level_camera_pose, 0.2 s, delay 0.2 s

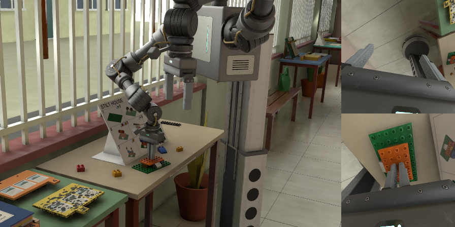R -62 677 1765, 0 100 0, -77 0 64, 6. L 29 260 1114, 0 100 0, -39 0 92, 110. Base. Camera 725, 1 26 97, 100 -4 0
R485669691500600500423500564006 L507565529500600500461500592110 B500500500

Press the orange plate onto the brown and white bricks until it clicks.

R484664691500600500424500565046 L508565529500600500461500592110
